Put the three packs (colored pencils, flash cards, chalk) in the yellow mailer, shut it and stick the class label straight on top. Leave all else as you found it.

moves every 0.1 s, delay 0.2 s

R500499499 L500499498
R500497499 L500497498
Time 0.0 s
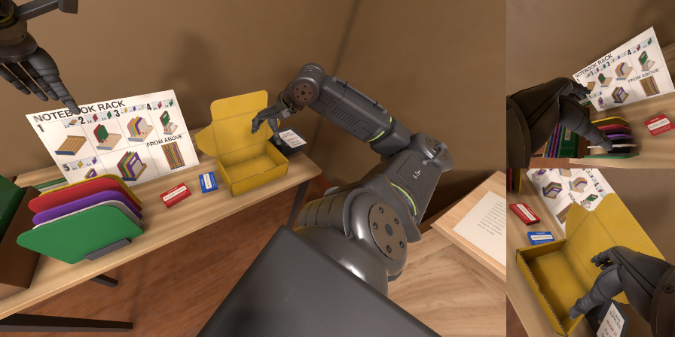C545 R507581363500600500423500564080t513490603i518589604m503590605r489590602l476588586e588566319 L413534324500600500577500436081t513510603i518411604m503410605r489410602l476412586e431496232 E450546

R500491498e500492500 L500491498e500493502
R500482498e500483500 L500483498e500484502
R500472498e500475500 L501473498e501476502
R500467498e499471502 L501467498e501473502
R500466499e499471502 L500466498e501473502
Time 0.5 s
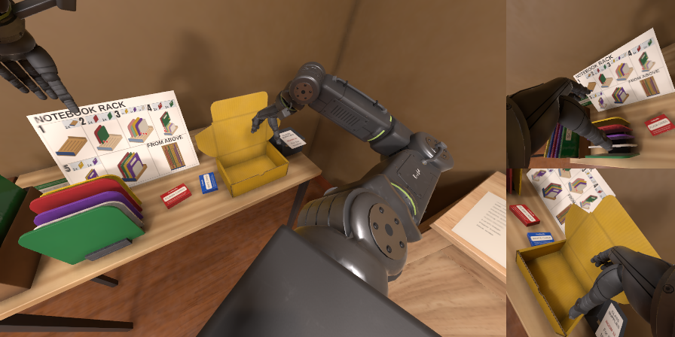C545 R507580362500600500423500564080t513490603i518589604m503590605r489590602l476588586e588564319 L413534323500600500577500436081t513510603i518411604m503410605r489410602l476412586e431495232 E450546

R500468499e499471501 L500468499e501473502
R500470499e500471500 L500470499e501473502
R500471499e500472500 L500472499e501473502
R501471498e500472500 L500472498e500473501
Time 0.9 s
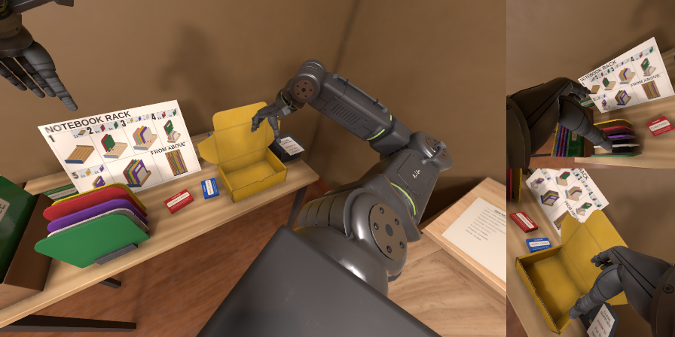C545 R507579363500600500423500564080t513490603i518589604m503590605r489590602l476588586e587565319 L413533324500600500577500436081t513510603i518411604m503410605r489410602l476412586e431496232 E450546

R501473498e500473499 L500473498e500473501
R500478498e502473498 L500478498e499473500
R500486499e501481498 L500486498e499481501
hold
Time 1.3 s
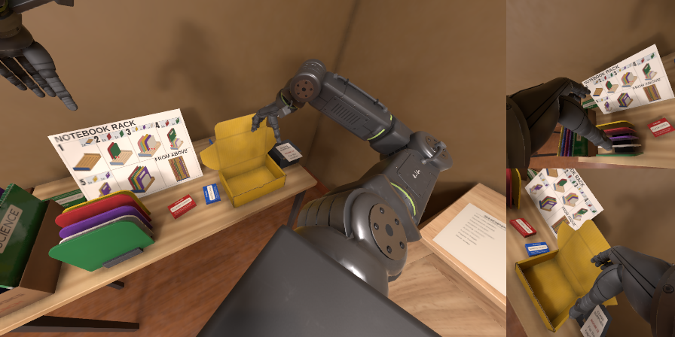C545 R507579362500600500423500564080t513490603i518589604m503590605r489590602l476588586e587566319 L413533324500600500577500436081t513510603i518411604m503410605r489410602l476412586e431496232 E450546

hold
hold
E501500
E515501
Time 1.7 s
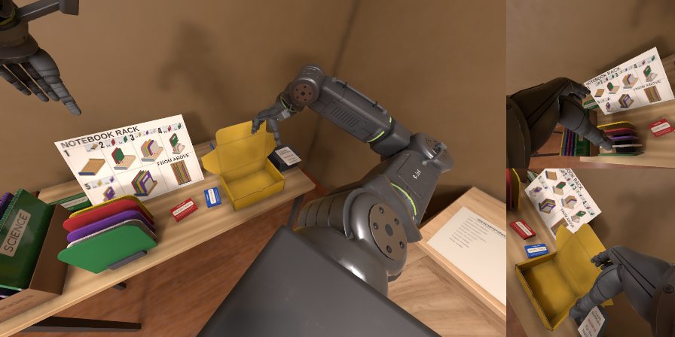C545 R507581363500600500423500564080t513490603i518589604m503590605r489590602l476588586e588566319 L413535324500600500577500436081t513510603i518411604m503410605r489410602l476412586e431496232 E450546

E543503
E578506
E611509
E632510
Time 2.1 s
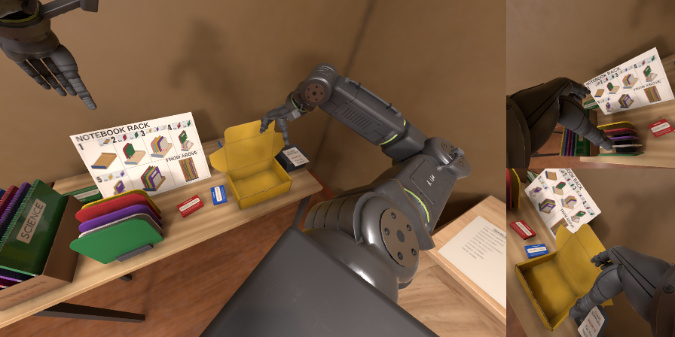C546 R524581360500600500432500573080t513490603i518589604m503590605r489590602l476588586e599566306 L426534334500600500568500427081t513510603i518411604m503410605r489410602l476412586e432496241 E458546

E639511
E630510
R499499498 E605508
E569505
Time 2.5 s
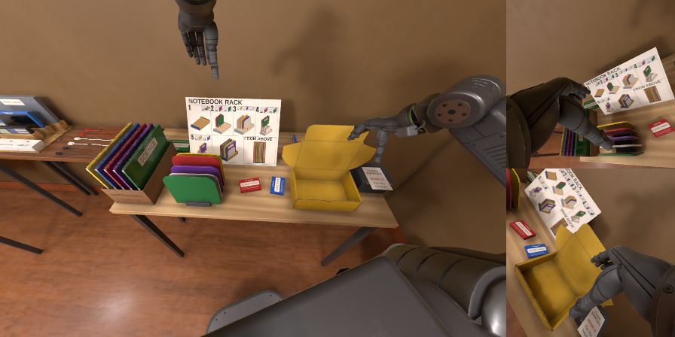C548 R595580322500600500486500599080t513490603i518589604m503590605r489590602l476588586e625565235 L499533357500600500514500401081t513510603i518411604m503410605r489410602l476412586e450495277 E493549

hold
hold
hold
hold
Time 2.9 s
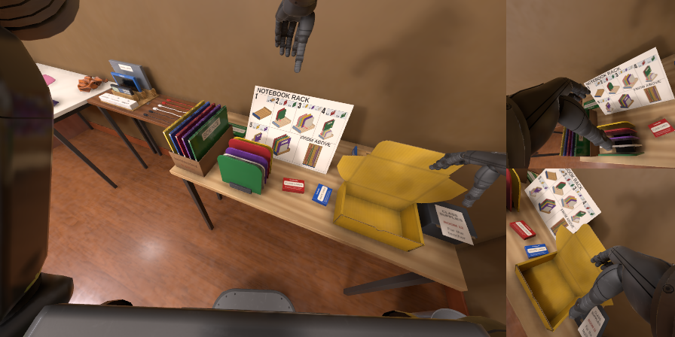C549 R609579304500600500504500600080t513490603i518589604m503590605r489590602l476588586e623564213 L521533355500600500496500400081t513510603i518411604m503410605r489410602l476412586e459495285 E502550

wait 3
L500501498499500498500
L504505496496500494500
L511511492491500486500
L519517486485500476500e486507512
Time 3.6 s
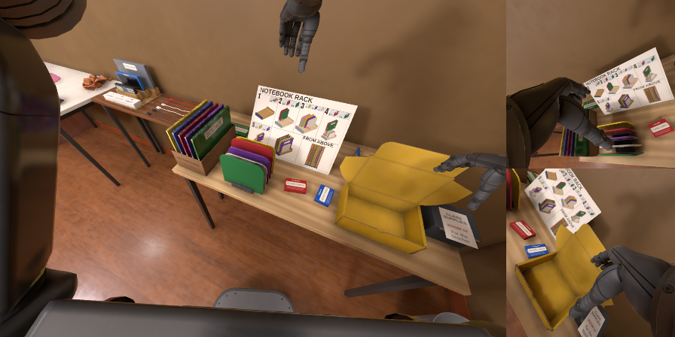C549 R610579303500600500504500600080t513490603i518589604m503590605r489590602l476588586e623564212 L522534354502600499496499400081t513510603i518411604m503410605r489410602l476412586e459495285 E503550

L526519480478499466500e478510515
L533516474471496456500e472514519
L535506470462491447500e464520524
L534492471454485439500e457526527
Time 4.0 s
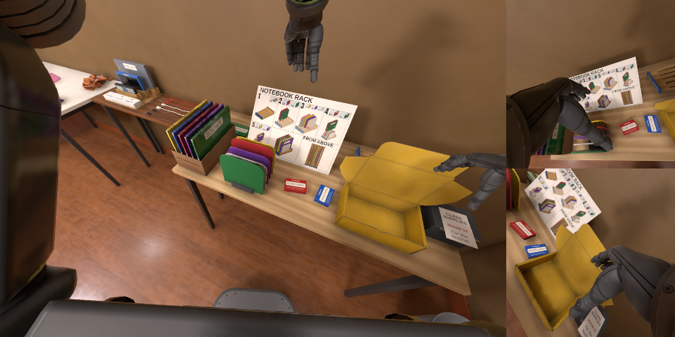C549 R610579303500600500504500600080t513490603i518589604m503590605r489590602l476588586e623564212 L533540347539588475493476403081t513510603i518411604m503410605r489410602l476412586e453498289 E503550

L526476478445478434500e451533528
L511461492436471431500e445539527
L490453512427464431500e441546524
L465455535419458432500e437550518
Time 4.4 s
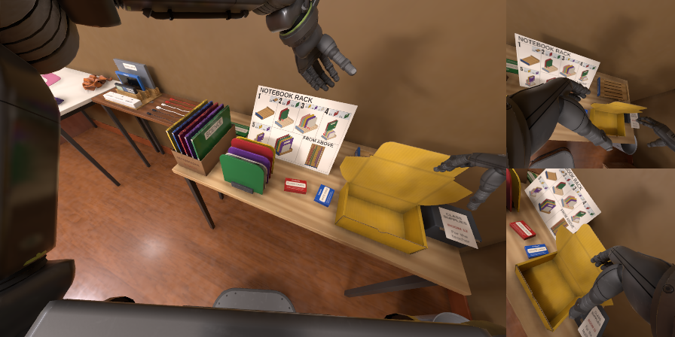C549 R610579303500600500504500600080t513490603i518589604m503590605r489590602l476588586e623564212 L544533340585529457482438423081t513510603i518411604m503410605r489410602l476412586e439506297 E503550

L439471555411453436500e435555512
L416498568405450441500
L400532567401450447500e434559496
L392567553399451454500e437558488
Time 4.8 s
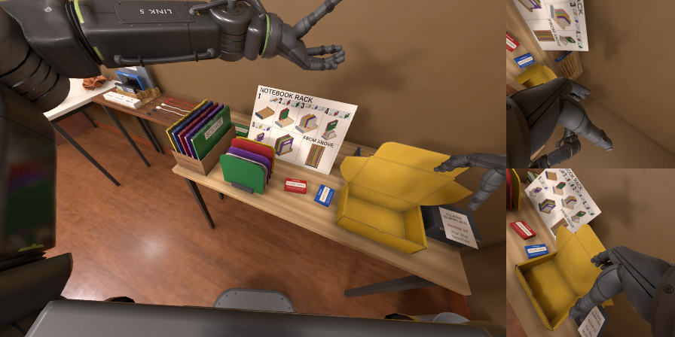C549 R610579303500600500504500600080t513490603i518589604m503590605r489590602l476588586e623564212 L529518356581446520449416481081t513510603i518411604m503410605r489410602l476412586e418522302 E503550

L392596528399454462500e440555480
L393608502404457470500e443546471
L393601482414460479500e445534462
L393583468426464486500
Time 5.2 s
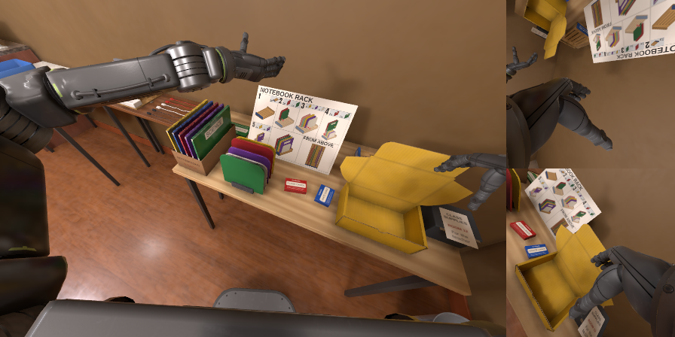C549 R610579303500600500504500600080t513490603i518589604m503590605r489590602l476588586e624565212 L493545372527490596413456520081t513510603i518411604m503410605r489410602l476412586e399540296 E503550

L400565457435470490500
L412549448443476491500
L428537442449482491500
L444526441456486491500
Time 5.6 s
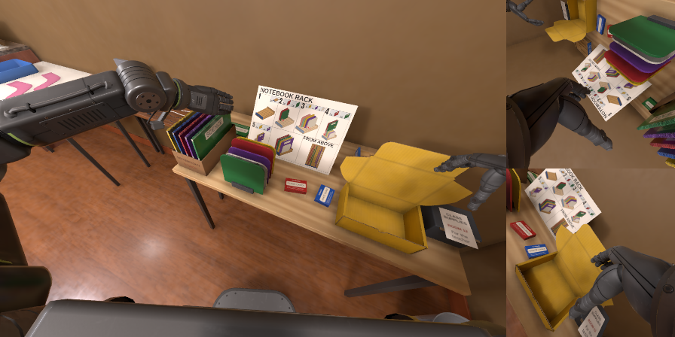C549 R610579303500600500504500600080t513490603i518589604m503590605r489590602l476588586e624565212 L460571360497560580402483509081t513510603i518411604m503410605r489410602l476412586e383546281 E503550

L458517445463490491500
L470511453470493492500
L479506462477496493500
L487503474485498495500
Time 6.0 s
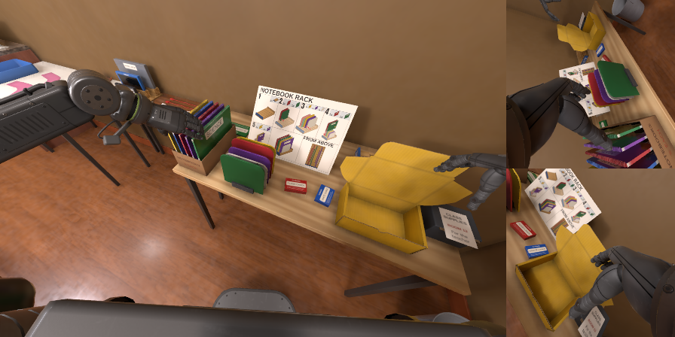C549 R610579303500600500504500600080t513490603i518589604m503590605r489590602l476588586e624564212 L444579341497588547400496501081t513510603i518411604m503410605r489410602l476412586e375549268 E503550

hold
L497500494496500499500
hold
hold
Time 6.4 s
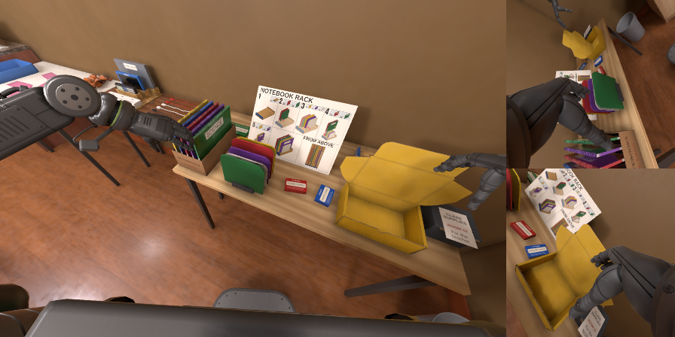C549 R610579303500600500504500600080t513490603i518589604m503590605r489590602l476588586e624564213 L441580335500594535400500500081t513510603i518411604m503410605r489410602l476412586e374549264 E503550

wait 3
L500499498
hold
hold
L499499498
hold
hold
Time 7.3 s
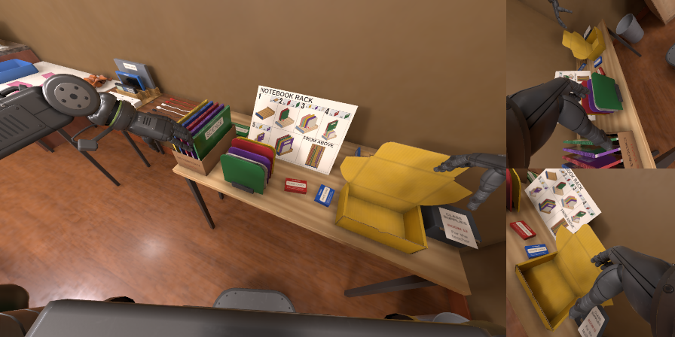C549 R610579303500600500504500600080t513490603i518589604m503590605r489590602l476588586e624564212 L441580334500594534400500500081t513510603i518411604m503410605r489410602l476412586e373549264 E503550

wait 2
B500503497
B500508493
B500513489
B500518485
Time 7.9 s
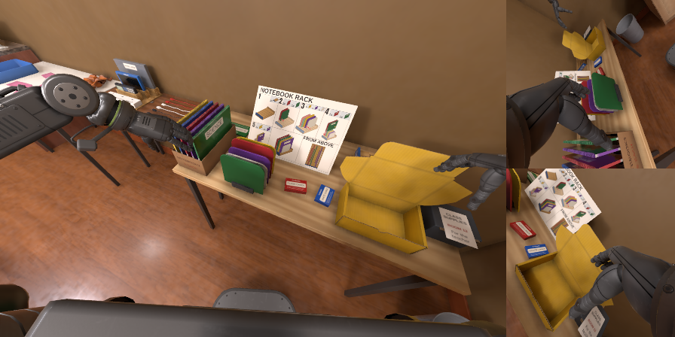C549 R610580303499600500504500600080t513490603i518589604m503590605r489590602l476588586e623564213 L441580334500594534400500500081t513510603i518411604m503410605r489410602l476412586e373549264 E503550

B499523481
B499527476
B500531473
B500536469
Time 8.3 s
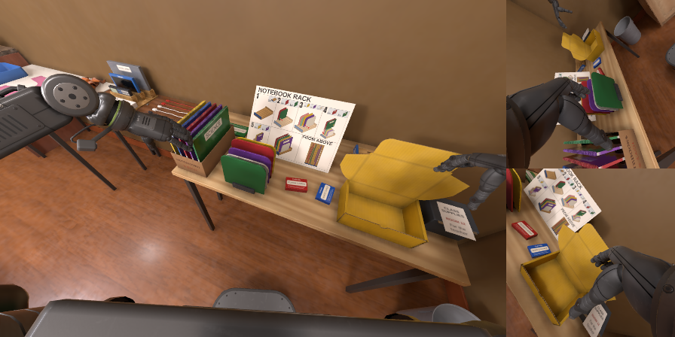C549 R610579303500600500504500600080t513490603i518589604m503590605r489590602l476588586e622564211 L441580334500594534400500500081t513510603i518411604m503410605r489410602l476412586e372549265 E503550

B500541465
B500545461
B500548458
B500552455
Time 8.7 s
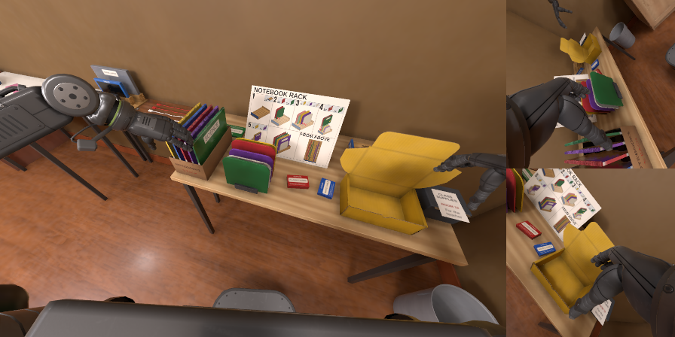C549 R610579303500600500504500600080t513490603i518589604m503590605r489590602l476588586e621564211 L441580334500594534400500500081t513510603i518411604m503410605r489410602l476412586e371549266 E503550

B501556452
B501560449
B501562446
B501565444
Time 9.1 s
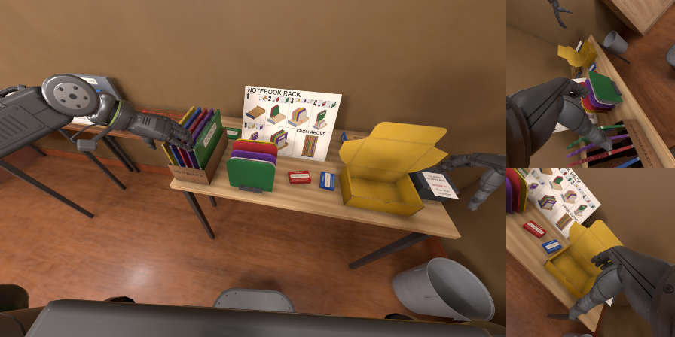C549 R610579304500600500504500600080t513490603i518589604m503590605r489590602l476588586e620564211 L441580335500594534400500500081t513510603i518411604m503410605r489410602l476412586e371549267 E503550

B502568442
B502571440
B502572437
B502574435
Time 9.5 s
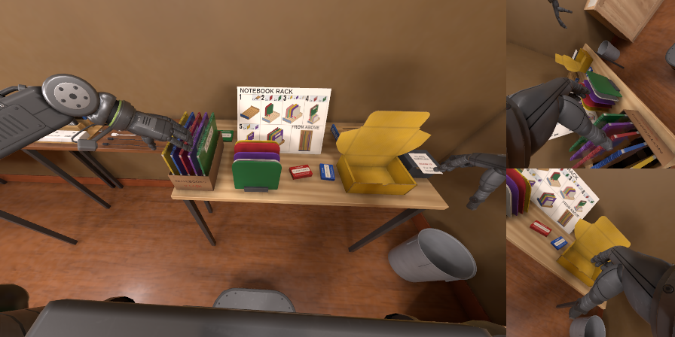C549 R610579304500600500504500600080t513490603i518589604m503590605r489590602l476588586e624564213 L441580335500594534400500500081t513510603i518411604m503410605r489410602l476412586e373549265 E503550

B502576434
B502577434
B502578433
B502579432
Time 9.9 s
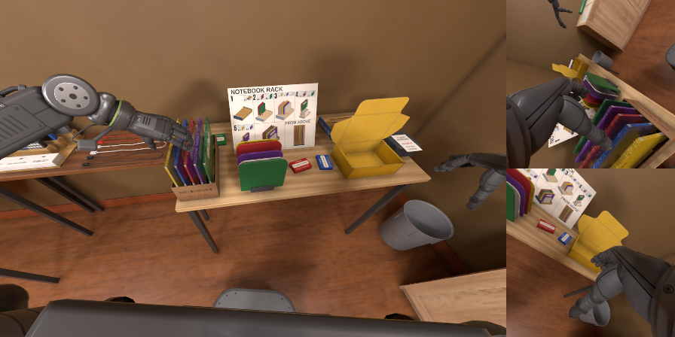C549 R610579303500600500504500600080t513490603i518589604m503590605r489590602l476588586e620564210 L441580335500594534400500500081t513510603i518411604m503410605r489410602l476412586e370549268 E503550

B502579432
B503579432
B503579432
B502578432
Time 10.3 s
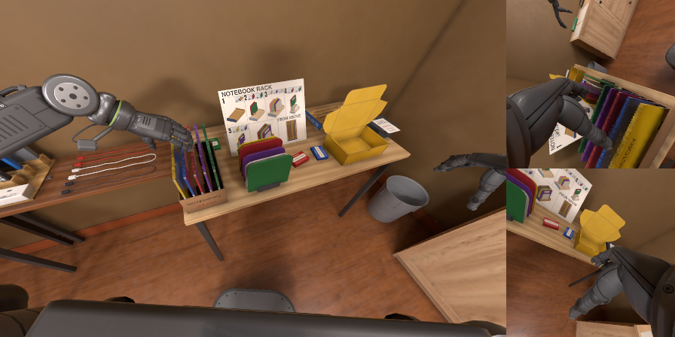C549 R610579303500600500504500600080t513490603i518589604m503590605r489590602l476588586e620564210 L441580335500594534400500500081t513510603i518411604m503410605r489410602l476412586e371549268 E503550

B502577433
B502576434
B502575435
B502573437
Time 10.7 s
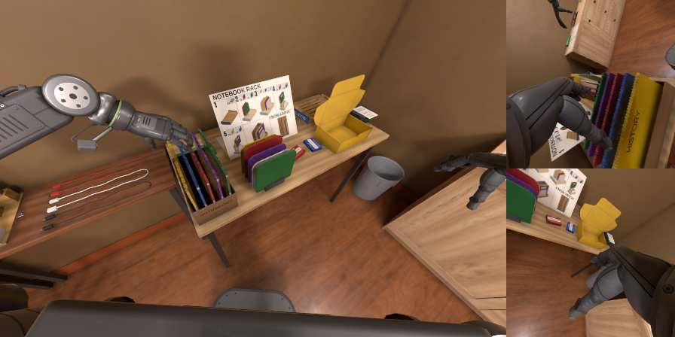C549 R610579303500600500504500600080t513490603i518589604m503590605r489590602l476588586e620564210 L441580335500594534400500500081t513510603i518411604m503410605r489410602l476412586e371549268 E503550

B502571439
B502569441
B501566443
B501563445
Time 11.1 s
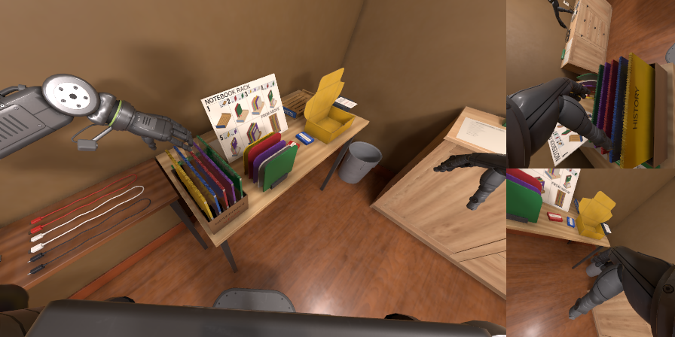C549 R610579303500600500504500600080t513490603i518589604m503590605r489590602l476588586e621564210 L441580334500594534400500500081t513510603i518411604m503410605r489410602l476412586e371549267 E503550

B501560448
B501558451
B500554454
B500550457
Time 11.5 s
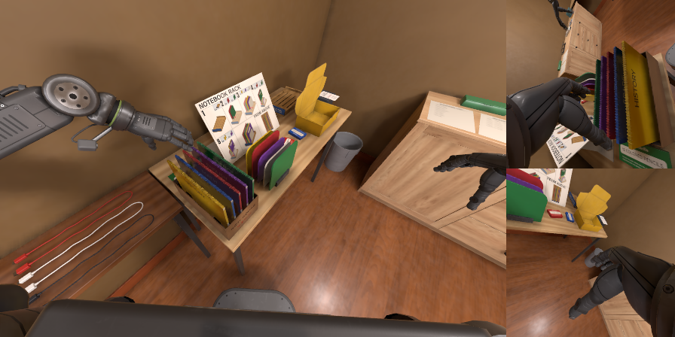C549 R610579303500600500504500600080t513490603i518589604m503590605r489590602l476588586e621564211 L441580335500594534400500500081t513510603i518411604m503410605r489410602l476412586e372549267 E503550

B500546460
B500542464
B500537467
B500533471
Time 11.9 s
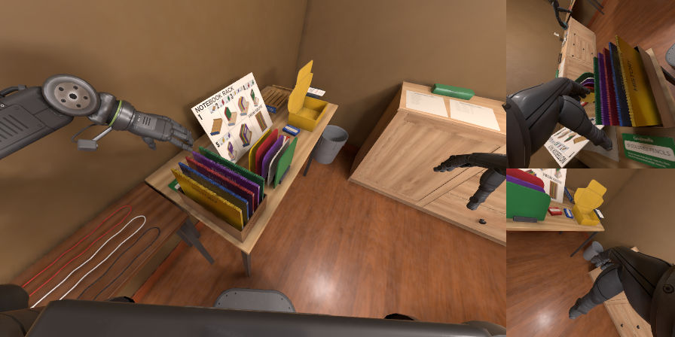C549 R610579303500600500504500600080t513490603i518589604m503590605r489590602l476588586e622564211 L441580334500594534400500500081t513510603i518411604m503410605r489410602l476412586e372549266 E503550

B500529475
B500524479
B500519483
B500514488
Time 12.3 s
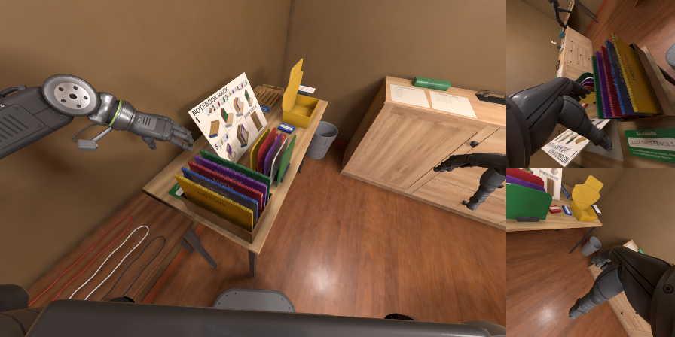C549 R610579303500600500504500600080t513490603i518589604m503590605r489590602l476588586e623564212 L441580334500594534400500500081t513510603i518411604m503410605r489410602l476412586e373549265 E503550

B500510492
hold
hold
hold
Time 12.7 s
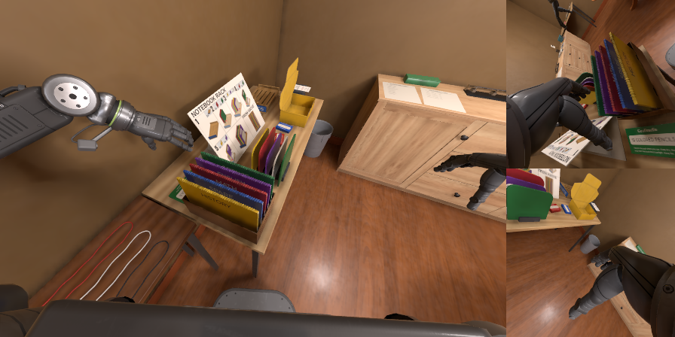C549 R610579303500600500504500600080t513490603i518589604m503590605r489590602l476588586e624564212 L441580334500594534400500500081t513510603i518411604m503410605r489410602l476412586e374549264 E503550

hold
hold
hold
hold
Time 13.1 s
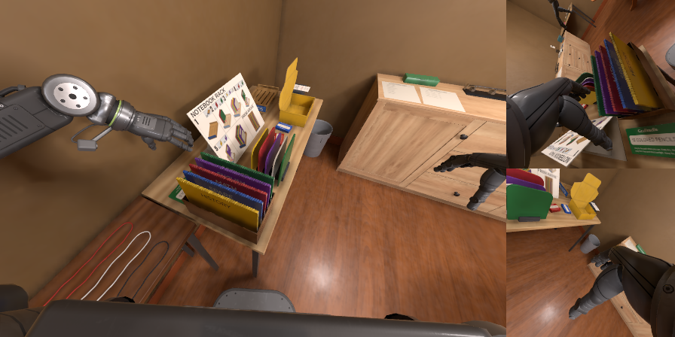C549 R610579303500600500504500600080t513490603i518589604m503590605r489590602l476588586e624564213 L441580334500594534400500500081t513510603i518411604m503410605r489410602l476412586e373549264 E503550

Lt500504499i500495498m500498499r500499500
Lt499511494i500487493m500491495r500495497l500498498
Lt500516490i500483489m500486492r500491495l500494496
Lt500516488i500484488m500485490r500484489l498487490
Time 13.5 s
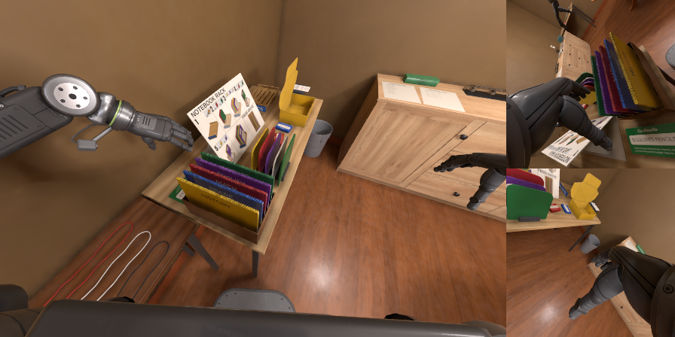C549 R610579303500600500504500600080t513490603i518589604m503590605r489590602l476588586e624564212 L441580334500594534400500500081t513513602i518408603m503409605r489409602l476412586e373549264 E503550

Li500489490m500491493l498486487
Li500497496m500492494
Lt500502498i500496495m500495496r500494495
Li500498497
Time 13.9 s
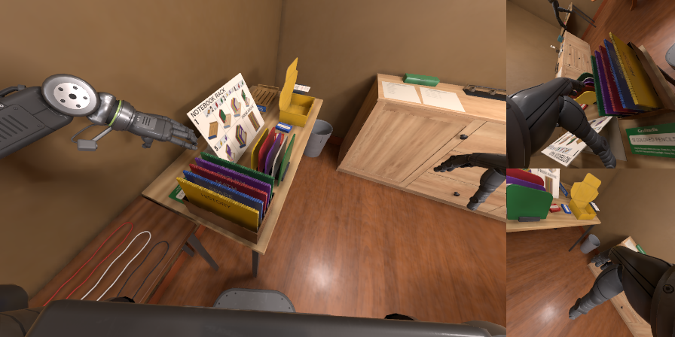C549 R610579303500600500504500600080t513490603i518589604m503590605r489590602l476588586e624564212 L441580334500594534400500500081t512530590i518392593m503393594r489394592l475400576e373549264 E503550

L498500501500501500500t500497503i500507505m500506504r500505504l501504504
L493503506500503500500t500491507i500514510m500512509r500512509l501505505
L486506514500506500500t500489509m500512509r500512509l501505505
L475512526499511500500t500491507i500506504m500505504r500505504
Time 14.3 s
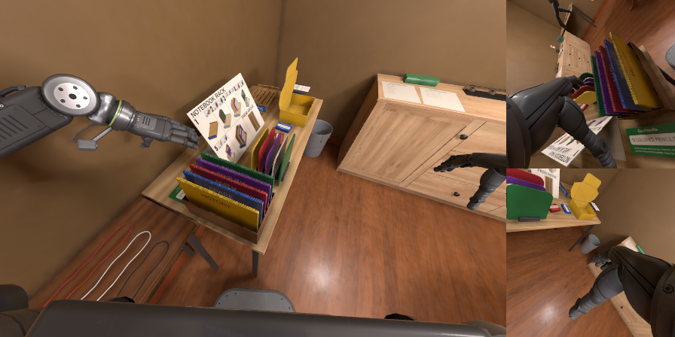C549 R610579303500600500504500600080t513490603i518589604m503590605r489590602l476588586e624564213 L441580335500594534400500500081t512529591i518394594m503393594r489393591l476401577e374549264 E503550

L469519535499515500500t500497503m500501500r500502501
L469533538498518501500t500496501i500507503m500504501
L476546536497519501500t500502499i500501500m500502501
L486557528496518502500t500499500i500499499
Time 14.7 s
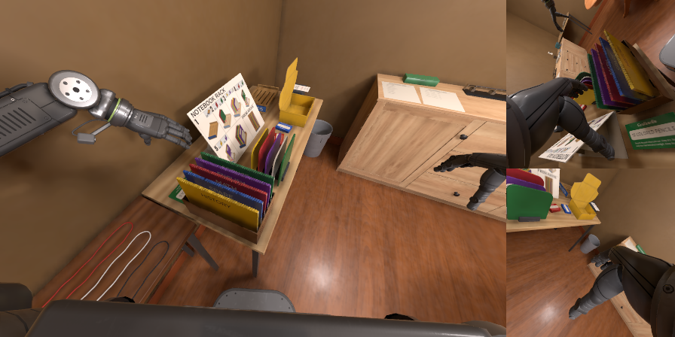C549 R610579303500600500504500600080t513490603i518589604m503590605r489590602l476588586e624564213 L432586345505595532401500515081t512519599i517405600m503402600r489402598l477405580e376551271 E503550

L495561521496515502500e522517534
L500560514497512502500
L503555509498508501500i500499500
L503552507499506501500
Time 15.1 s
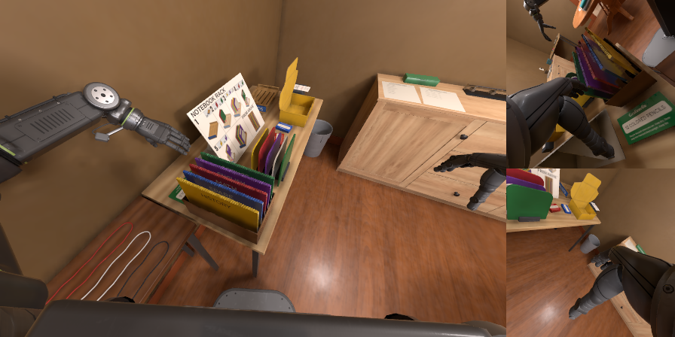C549 R610579303500600500504500600080t513490603i518589604m503590605r489590602l476588586e624564212 L429602352509596526405501532081t512518599i518404600m503403601r489402597l477405581e383557281 E503550

L503548506500504501500
L502540505500503501500
L502530503500502501500
L501517501
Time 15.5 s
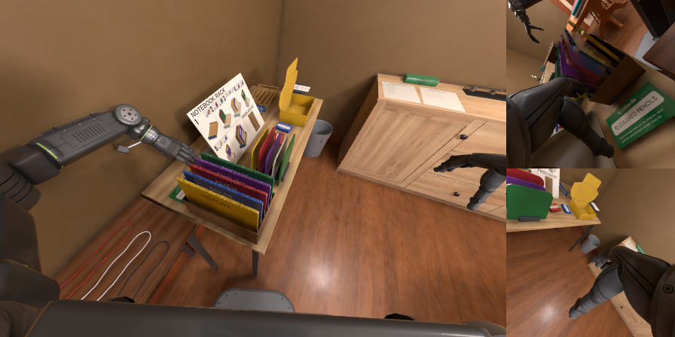C549 R610579303500600500504500600080t513490603i518589604m503590605r489590602l476588586e624565212 L430619355511596524408501538081t512518599i518403600m503403601r489402597l477405581e388563287 E503550

hold
hold
hold
L500508498t500501499i500499499m500499499r500499500l500499499
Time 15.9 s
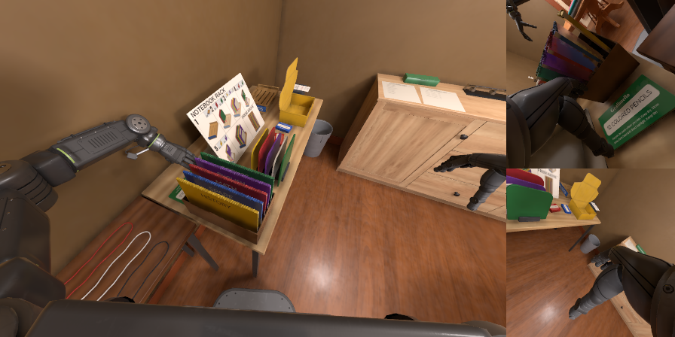C549 R610579303500600500504500600080t513490603i518589604m503590605r489590602l476588586e624565212 L430625356510597524408500540081t512518599i518403600m503403601r489402597l477405581e389565288 E503550

L500517498e503504502
L501531497i500499500e506509504
L502540497
L502543497500501500500
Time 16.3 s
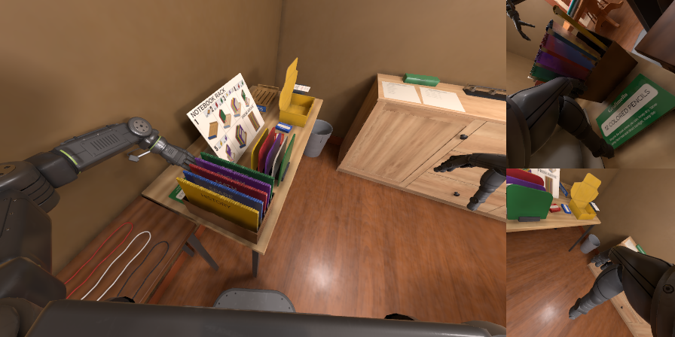C549 R610579303500600500504500600080t513490603i518589604m503590605r489590602l476588586e624564212 L430630355510597524408500540081t513519599i518402599m503402600r489401597l477405581e390566288 E503550

L502540497
L501535498
L500532498
L500528498
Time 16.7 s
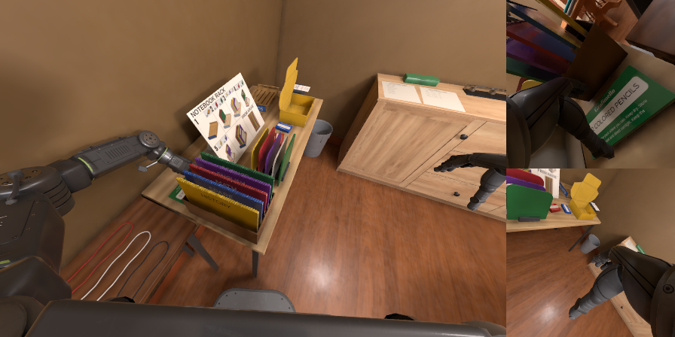C549 R610579303500600500504500600080t513490603i518589604m503590605r489590602l476588586e624564212 L431643355511597523409500540081t513519599i518402599m503402600r489401597l477405581e393573290 E503550

L500524498
L500515499
hold
L500502499
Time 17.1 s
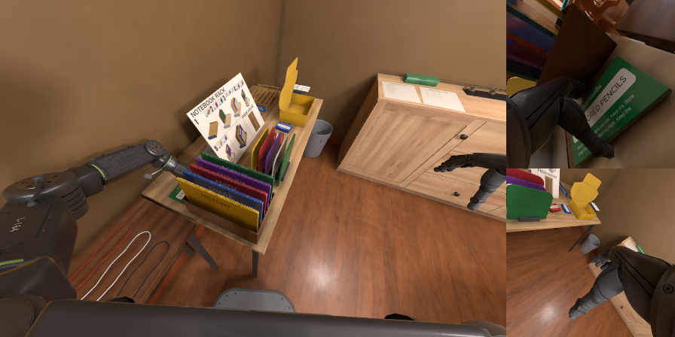C549 R610579303500600500504500600080t513490603i518589604m503590605r489590602l476588586e624564212 L431652355510597523408500540081t513519599i518402599m503402600r489401597l477405581e396577291 E503550

Li500501500
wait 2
Lt500496503i501506504m500504503r500507503l500509506
Li501505503
Lt501495502i501508504m500505503r500506503l500507505
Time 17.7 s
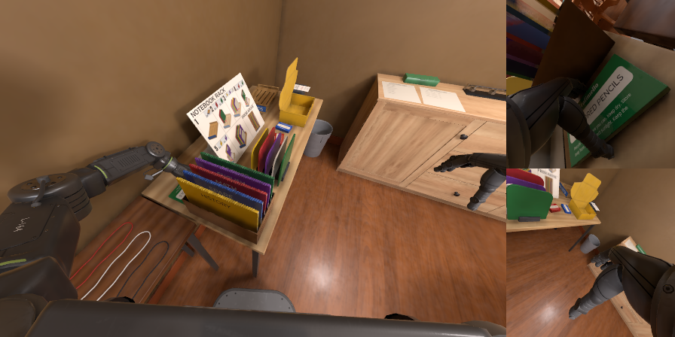C549 R610579303500600500504500600080t513490603i518589604m503590605r489590602l476588586e624564212 L431652355511597523408500540081t512519599i517402599m503402600r489401598l477406581e397578291 E503550

Lt501492503i500510504m500506503r500504502l499504502
Lt501496502m500506503r500503502l499504502
Lt501500500m500507502r500504501l500502501
Lm500507502r500505500l500497499
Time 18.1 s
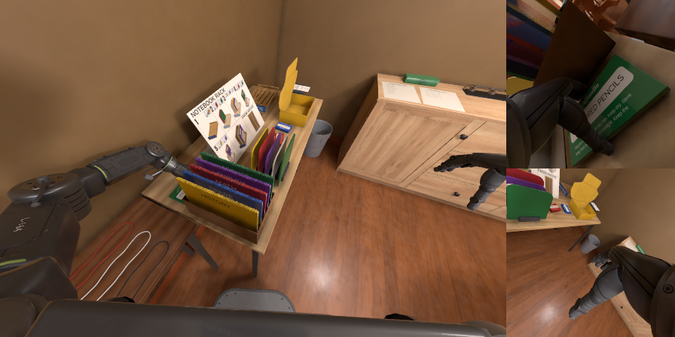C549 R610579303500600500504500600080t513490603i518589604m503590605r489590602l476588586e624564213 L431652355511597523409501540081t512514601i517406602m503405603r490409601l477417588e396578291 E503550

Lt500500499m500507501r500505500l500501500
Lr500505500l500503501
Li501501500r500506500l500505502
Lt500501500r500501500l500506502
